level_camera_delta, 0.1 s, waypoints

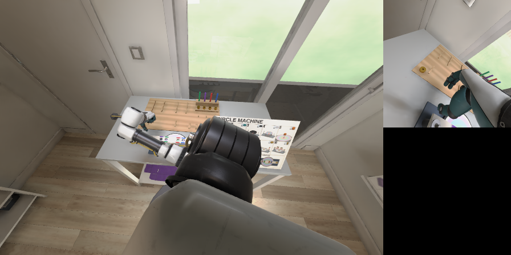R -261 606 468, 0 100 0, 6 0 100, 46, tips 15 16 124, 24 77 125, 6 78 126, -10 40 66, -21 39 59. Base. Head -67 53. Camera 1549, 0 80 60, 100 0 0

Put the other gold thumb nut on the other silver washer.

R501499499501501501501t500499500i501501500m500500500r500500500l500500500 B544517488 E504498
